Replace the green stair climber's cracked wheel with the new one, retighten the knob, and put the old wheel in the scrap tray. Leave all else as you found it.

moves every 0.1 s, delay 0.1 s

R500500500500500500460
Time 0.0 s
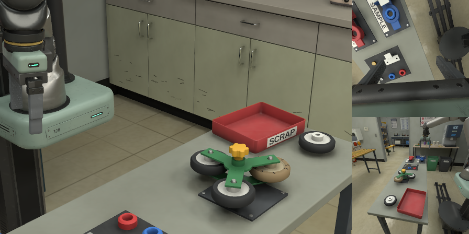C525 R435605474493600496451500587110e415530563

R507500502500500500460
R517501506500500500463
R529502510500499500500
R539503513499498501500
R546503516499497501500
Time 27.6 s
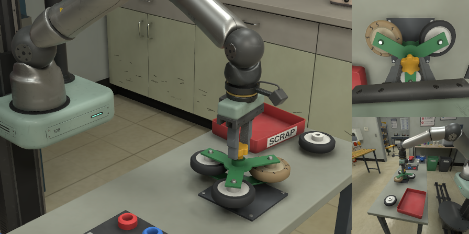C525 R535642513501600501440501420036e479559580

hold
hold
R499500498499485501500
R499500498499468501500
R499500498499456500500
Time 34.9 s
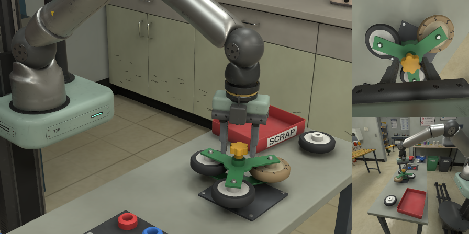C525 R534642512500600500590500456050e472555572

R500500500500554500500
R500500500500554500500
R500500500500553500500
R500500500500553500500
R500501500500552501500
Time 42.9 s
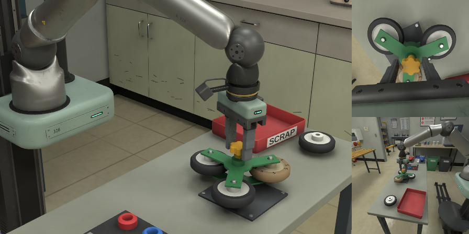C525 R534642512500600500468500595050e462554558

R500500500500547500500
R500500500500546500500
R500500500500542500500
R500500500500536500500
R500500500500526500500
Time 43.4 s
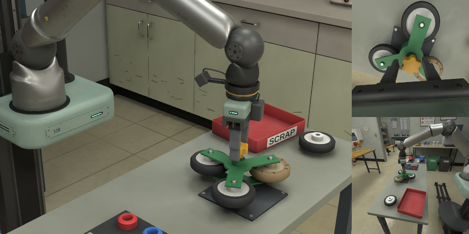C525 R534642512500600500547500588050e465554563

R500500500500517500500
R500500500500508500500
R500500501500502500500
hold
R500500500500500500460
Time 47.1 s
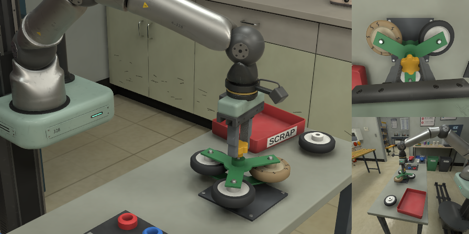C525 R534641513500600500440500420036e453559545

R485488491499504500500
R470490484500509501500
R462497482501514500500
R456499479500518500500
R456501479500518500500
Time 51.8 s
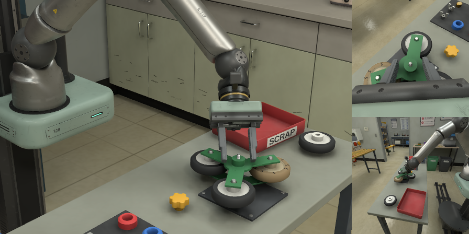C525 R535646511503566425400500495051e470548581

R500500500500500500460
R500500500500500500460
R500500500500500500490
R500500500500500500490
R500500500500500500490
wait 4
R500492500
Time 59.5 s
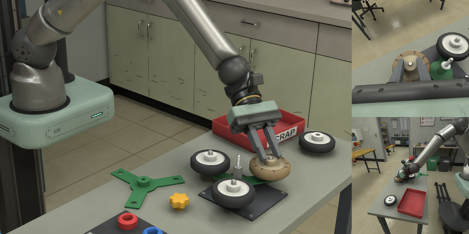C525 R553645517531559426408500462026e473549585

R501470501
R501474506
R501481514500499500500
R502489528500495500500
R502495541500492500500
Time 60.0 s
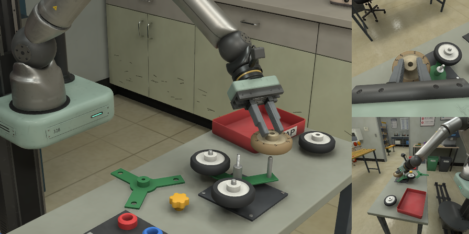C525 R554633524533560427409500459026e466542588

R503498550500489500500
R503500552500487500500
R503500553500487500500
R503500553500487500500
R504500553500486500500
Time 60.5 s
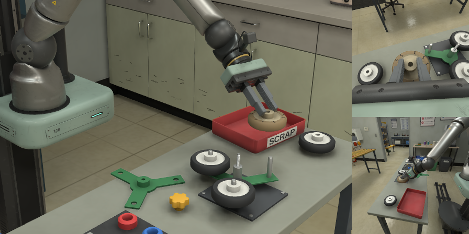C525 R555633553549560437421500439026e461536597

R504500553500486500500
R503501554500486500500
R503503553500487500500
R503510547500489500500
R503517538500491500500
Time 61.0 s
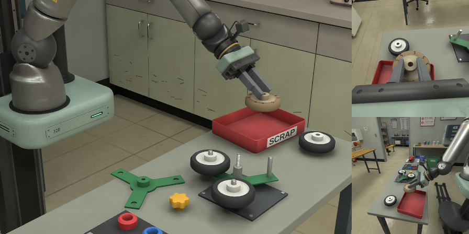C525 R557635581563559450438500421026e459534604

R501521524500494500500
R501520511500497500500
R500512503
R500504501
hold
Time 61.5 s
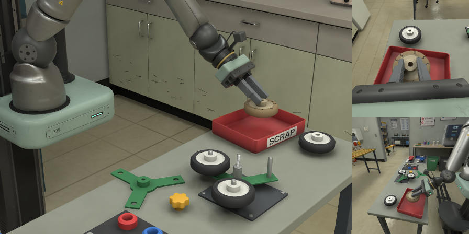C525 R558643588566559454443500418026e463537605

hold
R499508500
R499517500
R499523500
R499523500
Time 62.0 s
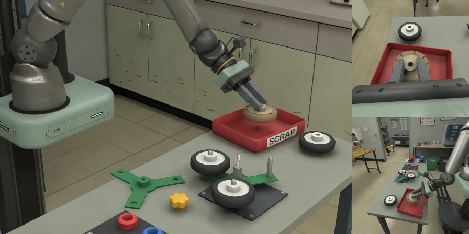C525 R557649588566559454443500418026e467541605

R499518500
R500512500
R499505500
hold
hold
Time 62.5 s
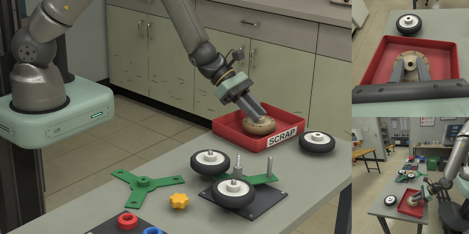C525 R557655588566559454443500418026e471544604

hold
R501500500500500500525
hold
hold
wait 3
R500491500
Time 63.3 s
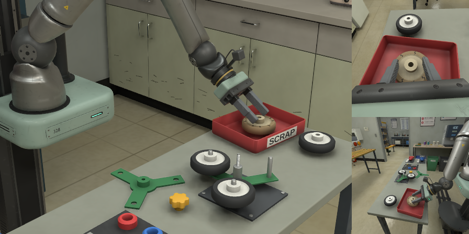C525 R557655588566559454443500418051e471544604

R501483499
R508482494
R518487487500501500500
R529493479500503499500
R536497474499504499500
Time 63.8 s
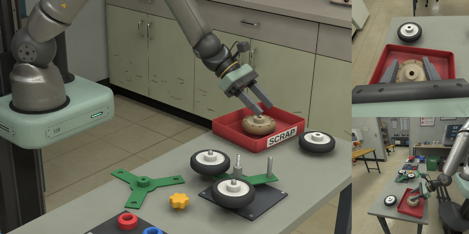C525 R563648584566559453442500418051e470543603

R539499471499504499500
R539500471499504499500
R539501471500504499500
R536502474500503499500
R527504480
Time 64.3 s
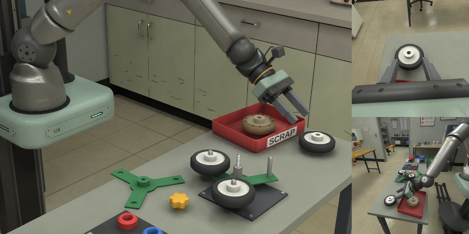C525 R584648568563558448436500423051e481555599

R517506487
R509504494
hold
hold
hold
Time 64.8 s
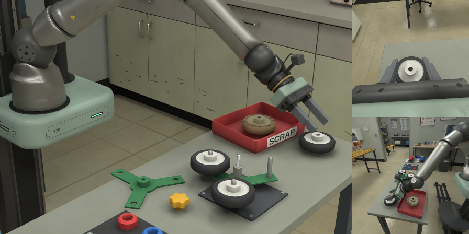C525 R591650563562558447435500424051e484559597

R500507501
R500514501
R500516501500501500500
R500511501
R500506501
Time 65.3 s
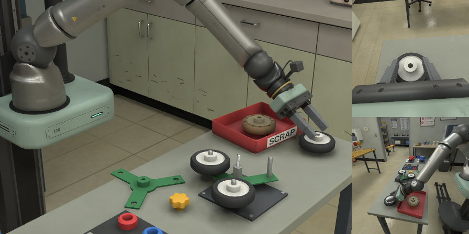C525 R591655564562557447435500424051e486562598

hold
hold
R500500500500500500460
R500500500500500500460
R500500500500500500460
R500500500500500500473
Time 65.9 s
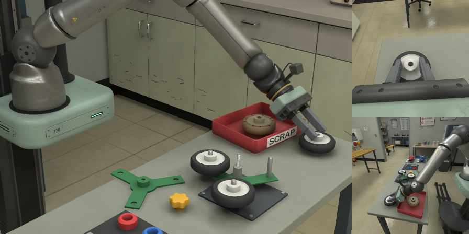C525 R591656564562557447435500424027e486563598

hold
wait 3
R500488500
R500475500e490486496
R499461499
R497455496500501500500
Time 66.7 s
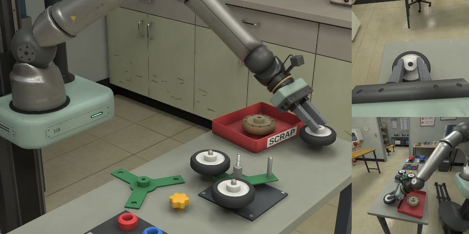C525 R590647564562558447435500424027e482557597

R490459489500505500500
R483470479500508499500
R475483468499510500500
R468493461499512500500
R465499457500514500500
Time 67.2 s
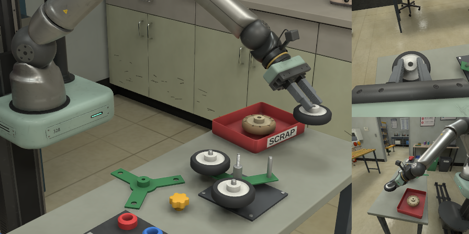C525 R580633550553557438424500435027e474548594

R465499457500514500500
R465499457500513500500
R465500457500513500500
R466501458500512500500
R468502462500511500500
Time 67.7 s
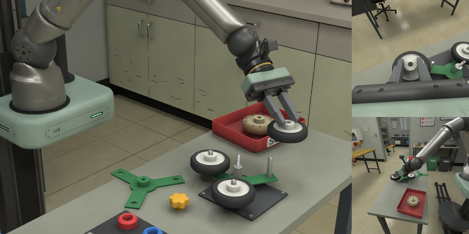C525 R561633527537557427410500455027e469545589

R476503471500507500500
R485506482500503500500
R493504491
hold
R500500501
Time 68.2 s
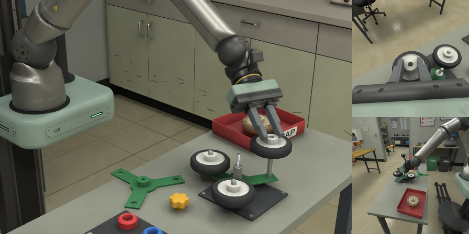C525 R553635518532558425408500462027e468544586

R500500501
hold
R501503500
R501506500
R501508500
R500507501
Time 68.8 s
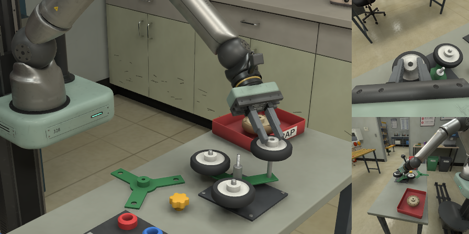C525 R553637518532558425408500461027e469545586

R500504500
R500501500
hold
hold
R500509500
R500518500
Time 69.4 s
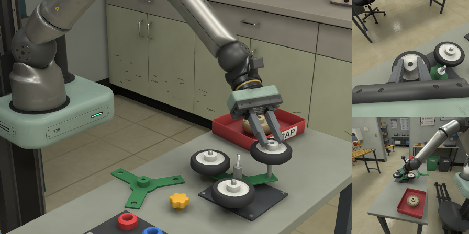C525 R553640518532558425408500461027e471547586

R500522500
R499520501
R500515500
R500509500
R500503501
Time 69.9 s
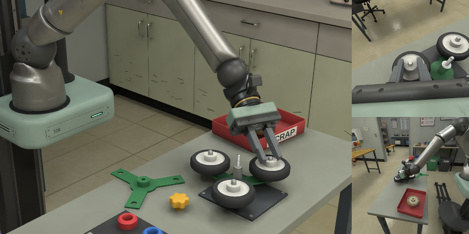C525 R553649518532558425408500461027e475552586

hold
hold
R500501500500500500524
hold
hold
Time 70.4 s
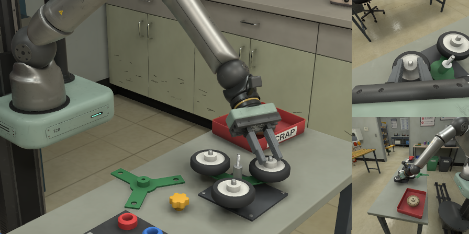C525 R553650518532557424408500461051e475552586

hold
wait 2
R500490500
R498478500
R492471500500501500500
R483472500501502501500
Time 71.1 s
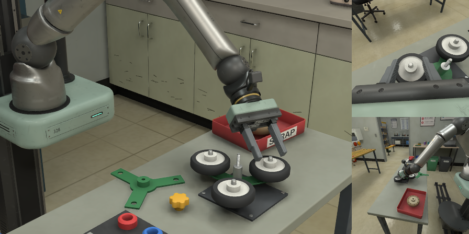C525 R552643518532557424408500462051e471547587

R469480500501504501500
R457490499502506501500
R451497499502507501500
R448500499502507500500
R448501500502507500500
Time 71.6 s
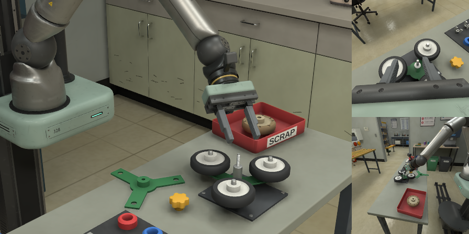C525 R532636518524560423404500470051e458536589

R449500500503507501500
R449500500503507501500
R448501499502507501500
R449502499502507501500
R452504500503507501500
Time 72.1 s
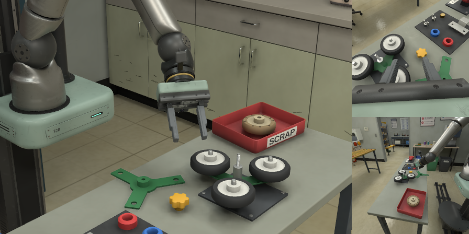C525 R506636518515563424402501481051e448530591

R458512500503507501500
R466521500502506501500
R476531500501505500500
R485536500501504500500
R492533500
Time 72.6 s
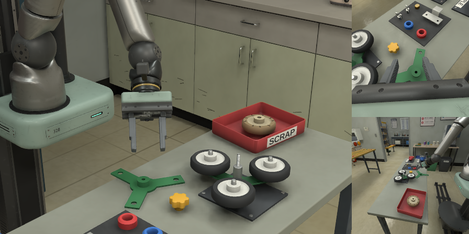C525 R485647518505566425400501493051e448530587

R497524500501501500500
R499513500
hold
hold
hold
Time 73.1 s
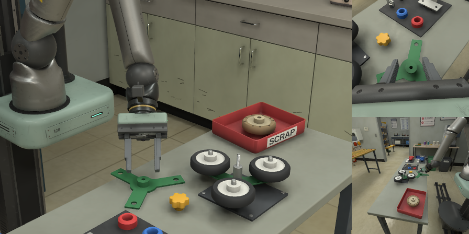C525 R483656518504567426400500495051e453534584

R500508500
R500515500
R501516499
R500512499
R500507500
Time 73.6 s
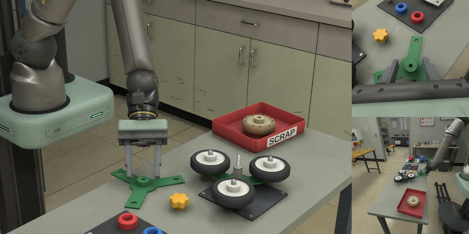C525 R483662517504567426400500495051e458538581

hold
hold
hold
R500500500500500500460
R500500500500500500460
R500500500500500500460
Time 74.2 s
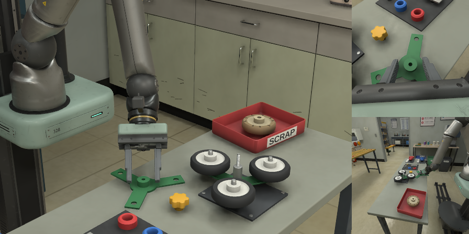C525 R483663517504567426400500495045e458538581

R500500500500500500490
R500500500500500500490
R500500500500500500490
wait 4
R500489500
R500475500
R500460500
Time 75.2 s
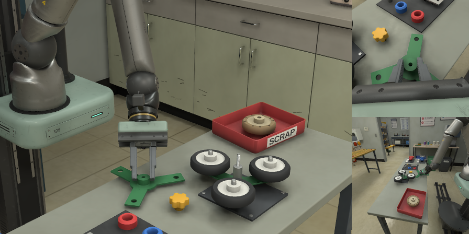C525 R483658517504567426400500495028e454535583

R502452500
R508451499
R516457498
R528472496
R539486495
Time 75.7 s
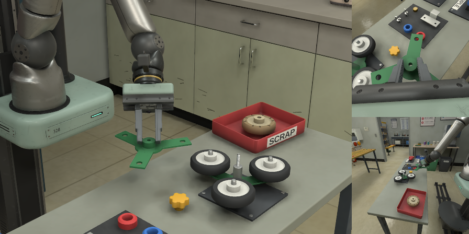C525 R490636517504567426400501495028e441526592

R547496494
R551498494
R553499494
R552499494
R551499495
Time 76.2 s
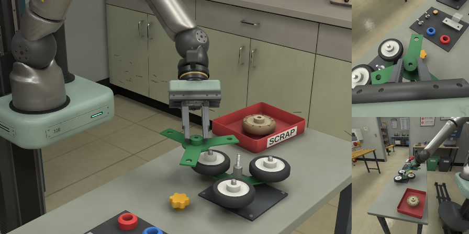C525 R518635513503567426400500495028e456535587

R548500495
R536504496
R523506497
R511503499
R503500500
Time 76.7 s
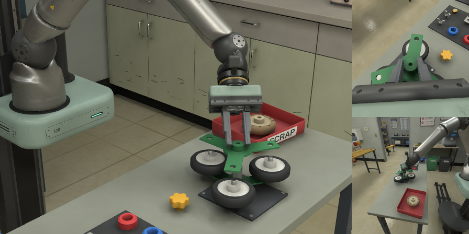C525 R535637511504567426400500495028e466543584

hold
hold
R499502500
R499505500
R500507501
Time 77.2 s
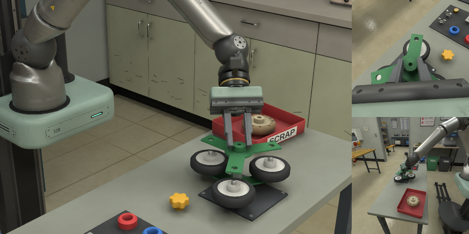C525 R535638511504567426400500495028e467544583

R500506501
R500503500
hold
R499499500
hold
hold
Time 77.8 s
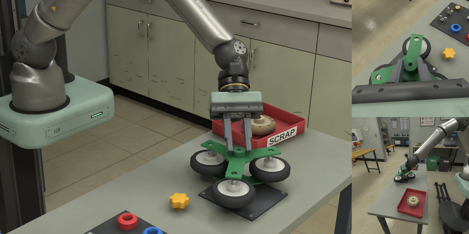C525 R535640511504567426400500495028e467545583

R500504501
R500508501
R500509500
R500507500
R500506500
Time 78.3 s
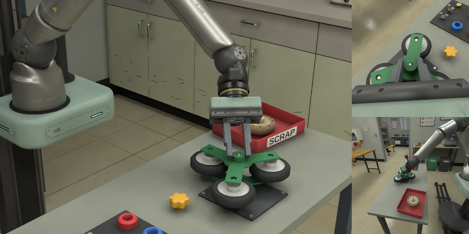C525 R535644511504567426400500495028e469546583

R500505501
R500503501
hold
hold
R500501500500500500523
hold
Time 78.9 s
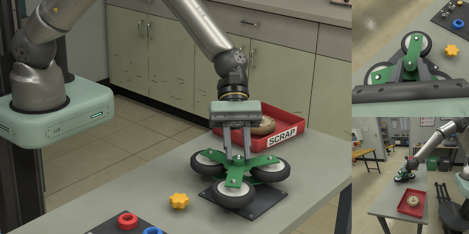C525 R535646511504567426400500495034e470547583

hold
hold
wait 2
R500489500500500500507
R499479500
R494478497502499500500
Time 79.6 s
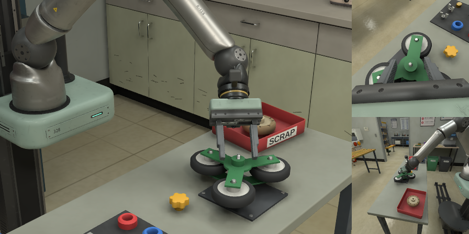C525 R534641511504567426400501495058e468545583

R488484493504498501500
R481490489509496501500
R476496487515494501500
R474499485517493502500
R475501486517493503500
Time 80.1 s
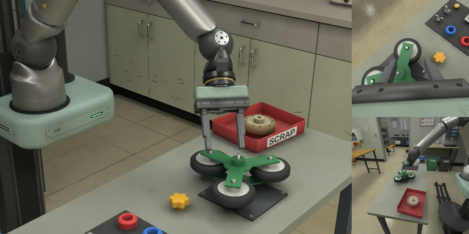C525 R524637505508580441401500487058e454538575

R476502487517493503500
R476502487517492503500
R476504488517492503500
R477509489516492504500
R478516491516492505500
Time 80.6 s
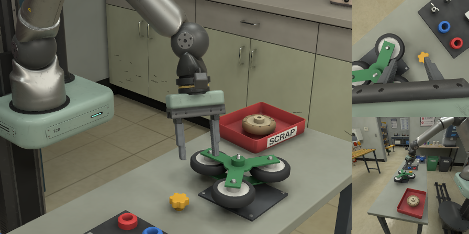C525 R511639499509595470404500473058e440539560

R481520494516492505500
R485524497516493506500
R489527499515493506500
R494527500511495504500
R497523500506497502500
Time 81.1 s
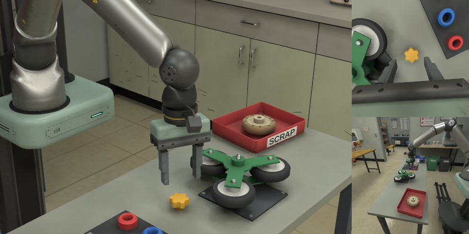C525 R503652497501600498408500461058e438550544

R499513501503499501500
hold
R500500500
hold
R500502500
R500511500
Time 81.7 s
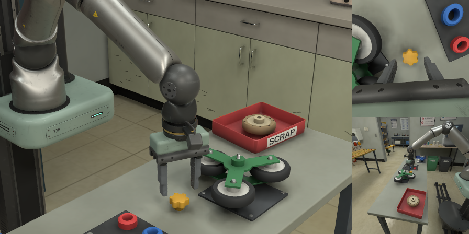C525 R503656497500600500408500460058e439552542

R501521500500501500500
R501523500
R500519500500501500500
R499511499
hold
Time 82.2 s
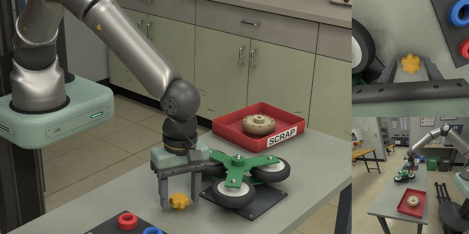C525 R503665497500600500408500461058e441557539

hold
hold
R500500500500500500460
R500500500500500500460
R500500500500500500460
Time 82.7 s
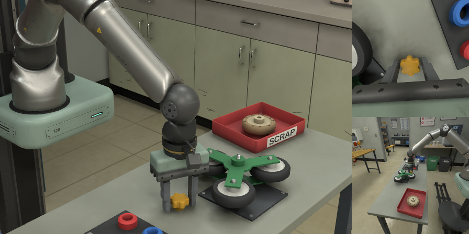C525 R503665497500600500408500461036e441557539

R500500500500500500490
R500500500500500500490
R500500500500500500490
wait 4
R500489500
R500476500
R500463500499499500500
R502456501500497500500
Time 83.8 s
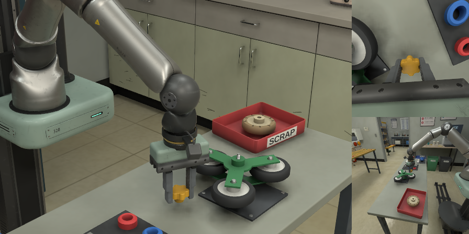C525 R503656497500600500408500461036e439552542

R507455504500492500500
R513460506500487500500
R522472511500484501500
R531484515500483501500
R537494518500483500500
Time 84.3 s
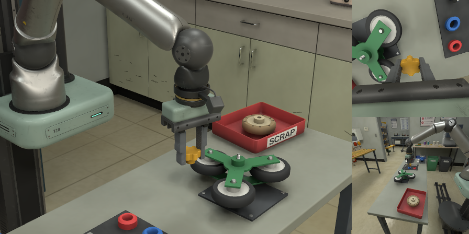C525 R513638502500600500420500440036e440549546

R539498519500483500500
R540500519500483500500
R538502519500485499500
R529505515500490499500
R519507510500495500500
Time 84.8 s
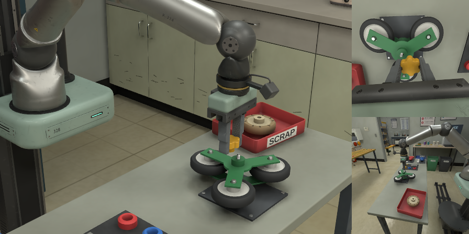C525 R533638512500600500440500420036e452556547

R509506504
hold
hold
R500500500
hold
R500502500
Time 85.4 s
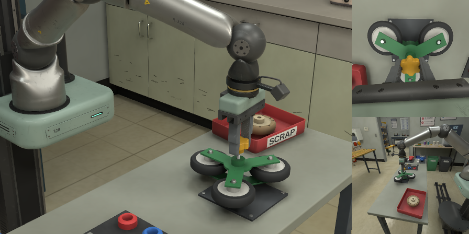C525 R535640513500600500441500419036e455558547

R499504501
R499505501
R500505500
R500506499
R500506500500502500500
